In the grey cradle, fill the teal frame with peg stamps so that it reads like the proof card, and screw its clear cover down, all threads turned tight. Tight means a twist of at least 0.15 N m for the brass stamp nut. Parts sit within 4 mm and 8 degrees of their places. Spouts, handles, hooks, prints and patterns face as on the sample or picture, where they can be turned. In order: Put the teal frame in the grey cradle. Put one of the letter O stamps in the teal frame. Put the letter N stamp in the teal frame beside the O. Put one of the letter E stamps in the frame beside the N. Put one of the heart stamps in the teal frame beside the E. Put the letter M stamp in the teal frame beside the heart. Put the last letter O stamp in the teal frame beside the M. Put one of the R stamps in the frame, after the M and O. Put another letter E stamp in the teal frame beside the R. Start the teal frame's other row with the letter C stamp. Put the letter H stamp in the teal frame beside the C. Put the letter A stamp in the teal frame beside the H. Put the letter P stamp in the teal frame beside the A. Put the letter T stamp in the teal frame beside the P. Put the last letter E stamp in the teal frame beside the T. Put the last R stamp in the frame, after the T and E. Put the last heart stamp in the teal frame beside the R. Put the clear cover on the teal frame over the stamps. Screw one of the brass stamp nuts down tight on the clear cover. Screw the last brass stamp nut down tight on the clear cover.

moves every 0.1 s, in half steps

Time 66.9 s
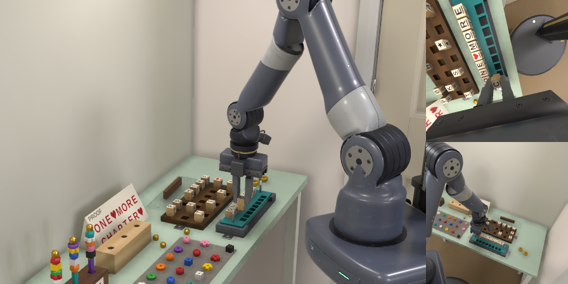C519 R521683658500600500592500461019e547550632

hold
hold
hold
hold
R502516500
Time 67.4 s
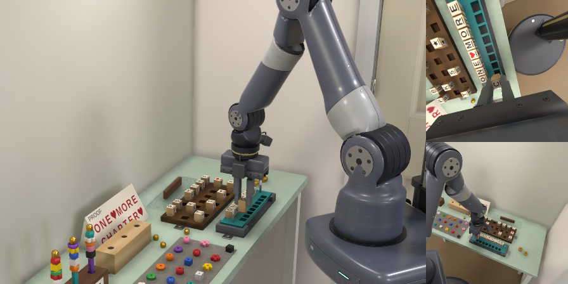C519 R521683657500600500592500461019e547550631

R502532498
R500534498
R500526500
R500524500
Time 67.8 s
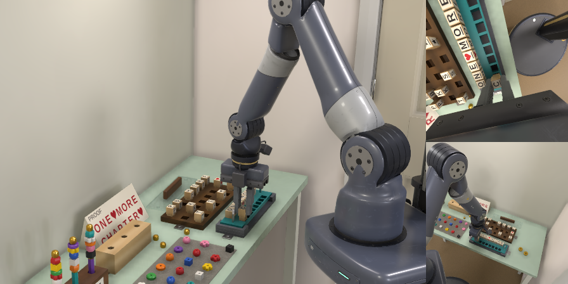C519 R521690657500600500592500461019e544553635

R500524498
R500514498
hold
hold
R500500500
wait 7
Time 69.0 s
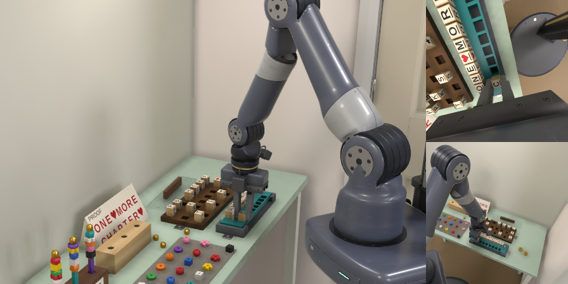C519 R521693657500600500592500461019e542555636

R500500500500500500510
R500500500500500500508
hold
hold
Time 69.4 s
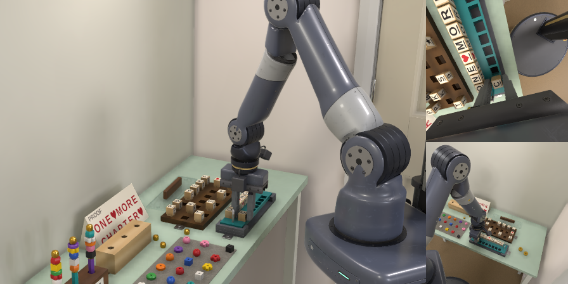C519 R521693657500600500592500461027e542556637

R500494498
R502472498
R495454506
R473462527
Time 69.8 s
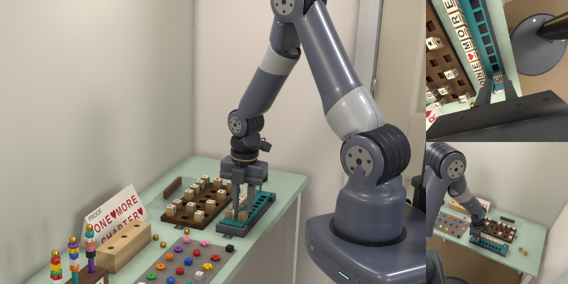C519 R520686659500600500592500461027e545552634

R451480549
R435494562
R431498569
R428502571
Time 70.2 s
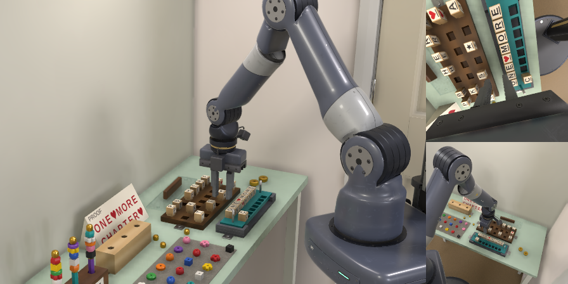C519 R506685673501600500592499461027e541557638

R429504569
R429506569
R431506567
R440510560
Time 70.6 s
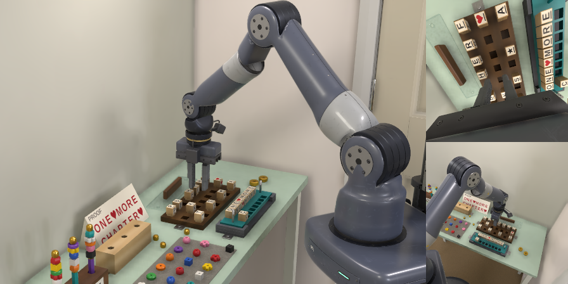C519 R491686688501600500592499461027e534568645

R453516548
R475528524
R493534505
R500528498
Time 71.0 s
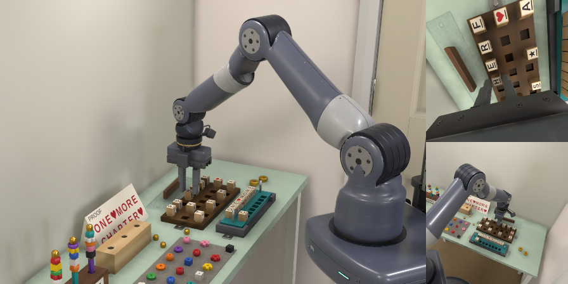C519 R486693693501600500592499460027e529577649

R500518498
hold
hold
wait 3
R502498500
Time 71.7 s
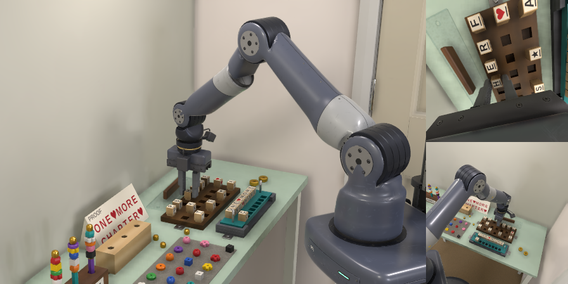C519 R486694693501600500592499460027e529578650

hold
hold
R502498498500500500473
hold
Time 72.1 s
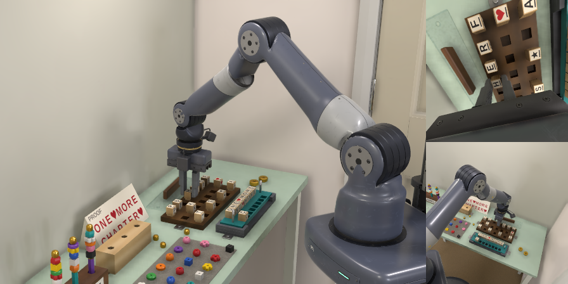C519 R486694693501600500592499460020e529578650

hold
hold
hold
R500490498
R500474498
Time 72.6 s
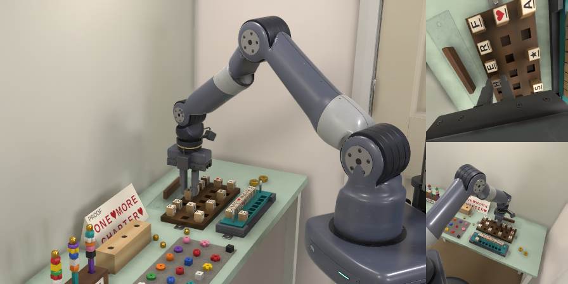C519 R486693693501600500592499460019e529577650

R504458496
R509446493
R526454481
R548470461
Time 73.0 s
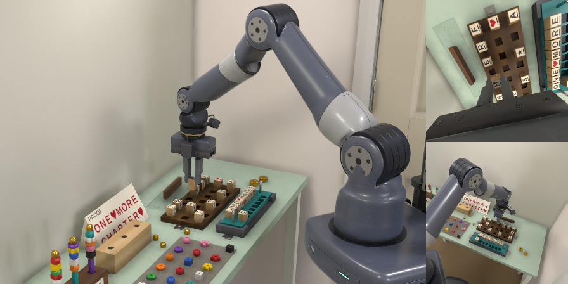C519 R490683690501600500592500460019e533570646

R566484446
R572490441
R576494439
R577498437
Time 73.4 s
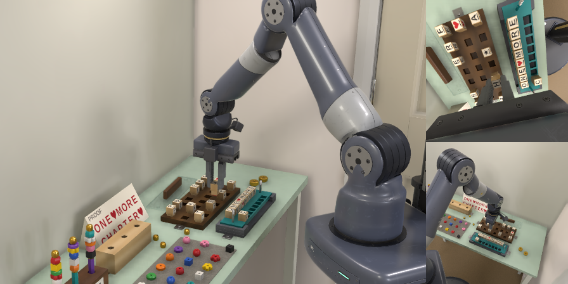C519 R506682677500600500592500460019e541558640

R579500436
R577500437
R568502447
R550506459
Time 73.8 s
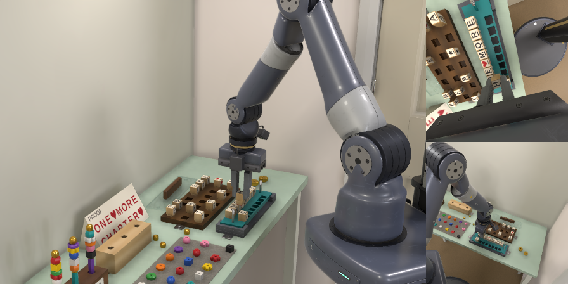C519 R521682664500600500592500461019e548551634

R531506475
hold
R502500498
hold
hold
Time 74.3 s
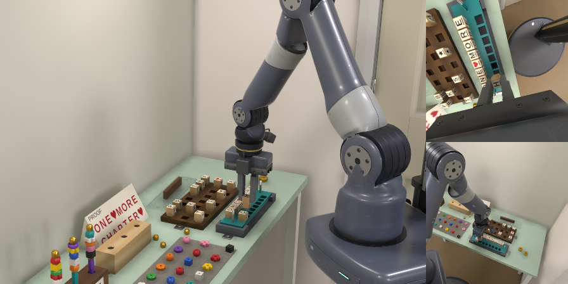C519 R524683662501600500592499461019e549550633

hold
hold
R498500500
hold
R500500500
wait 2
R500518500
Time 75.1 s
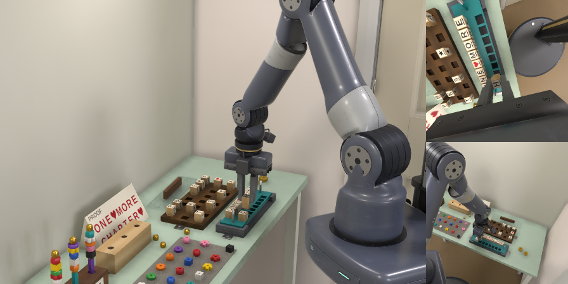C519 R524683662501600500592499461019e549550634

R500534500
R500534500500502502500
R500526500
R502522498
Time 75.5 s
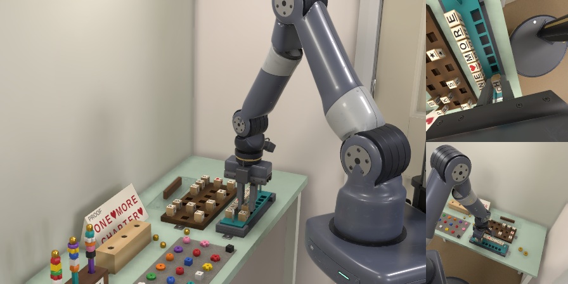C519 R523690662500600499592500460019e546554638

R500522498
R500512500
hold
hold
R500500500
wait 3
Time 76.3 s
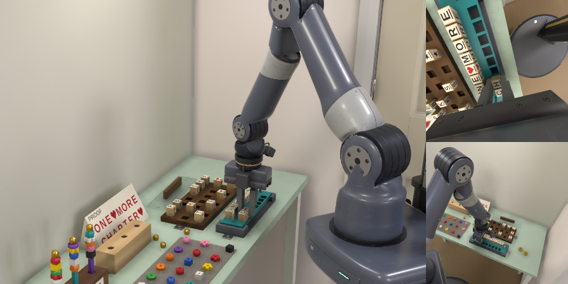C519 R523692662500600500592500460019e544556639

R500500498500500500510
R500500498500500500508
hold
hold
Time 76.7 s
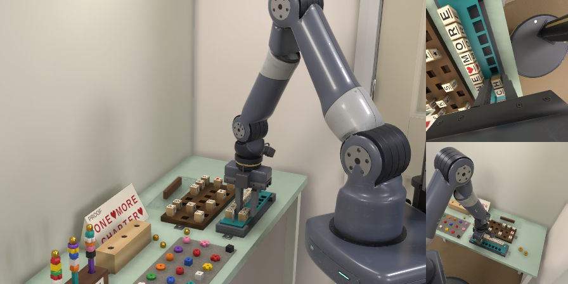C519 R523693662500600500592500460027e544556639

R500490500
R500466500
R499454512
R494468542
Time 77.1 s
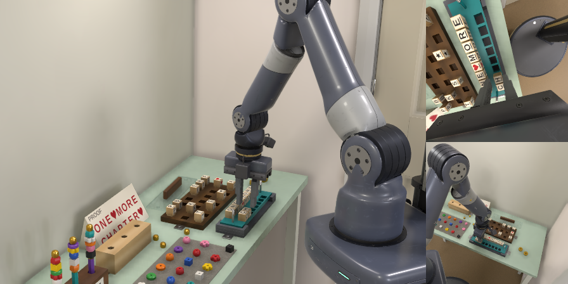C519 R523686665500600500592500460027e547552636

R487486571
R483496587
R482500595
R483502593
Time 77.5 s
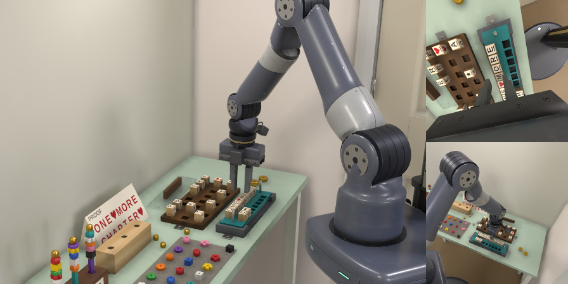C519 R520685684500600499592500460027e548557644

R482504595
R482506595
R483508591
R484512577
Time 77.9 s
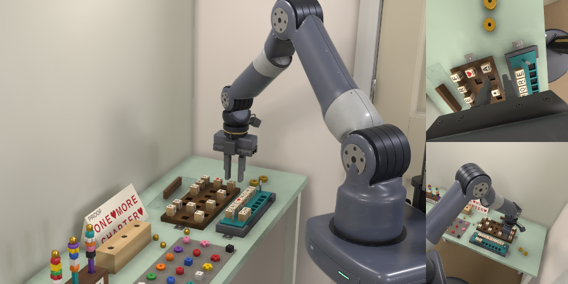C519 R516686704500600499592500460027e547566654

R488518559
R495530528
R499534506
R500526498
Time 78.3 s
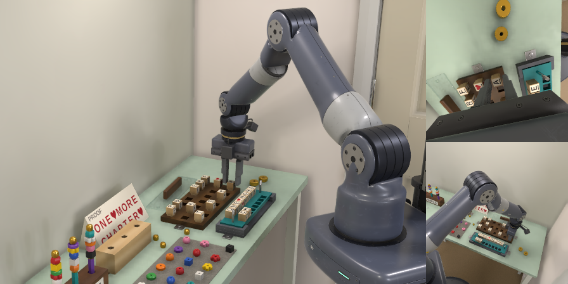C519 R515693710500600499592500460027e545574660

R500514498
R500506498
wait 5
R500498498
hold
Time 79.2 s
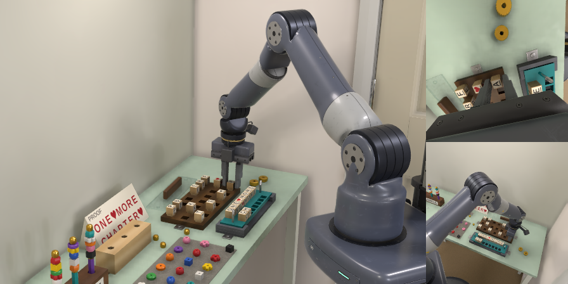C519 R515694710500600500592500460027e545575660

hold
R500498498500498500473
hold
hold
hold
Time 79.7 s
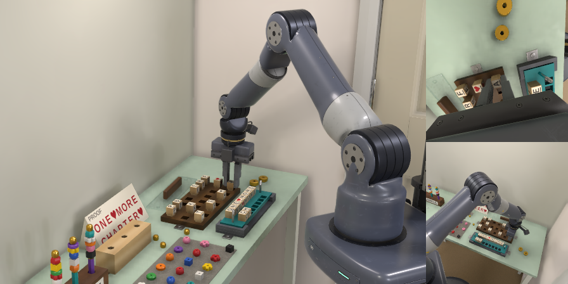C519 R515694710500600499592500460019e545575660

R502494498
R502478498
R500462496
R501448492
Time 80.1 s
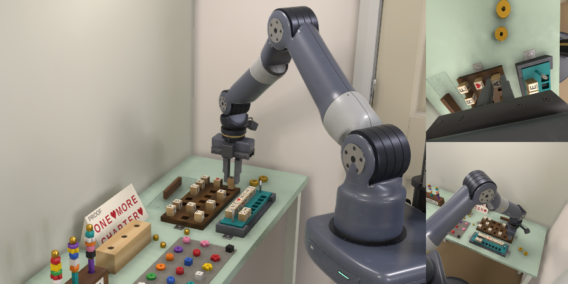C519 R515690710500600500592500460019e546572659

R506450477
R513464453
R519482432
R522490418
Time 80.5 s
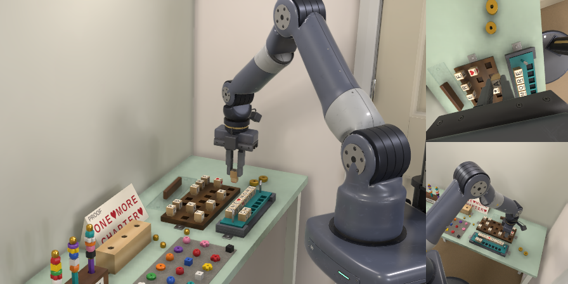C519 R517682701500600500592500461019e548563652

R523494412
R523496412
R523498414
R523500414
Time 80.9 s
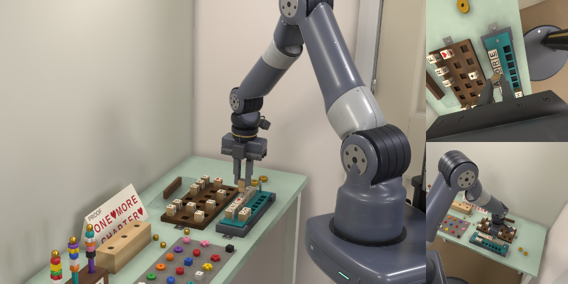C519 R522682682500600500592500461019e550554642

R520504418
R516506437
R512506459
R506502482
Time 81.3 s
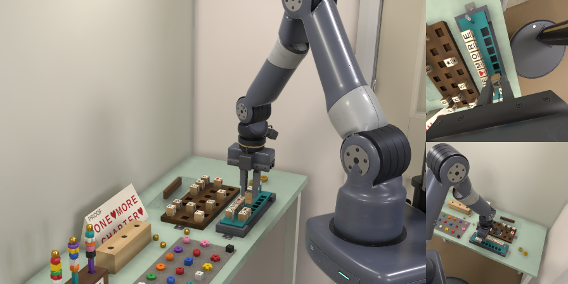C519 R526683668500600500592500460019e551551636

hold
hold
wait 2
R500502500
hold
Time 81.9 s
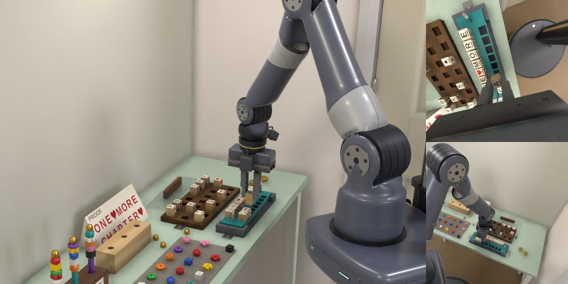C519 R526683667500600499592500461019e551551636

hold
hold
R498516500
R498532498
R500532498
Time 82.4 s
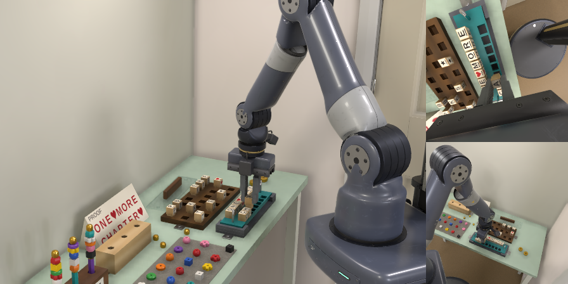C519 R525687667500600499592500461019e549553639

R502524498
R502522500
R500520500
R500512498
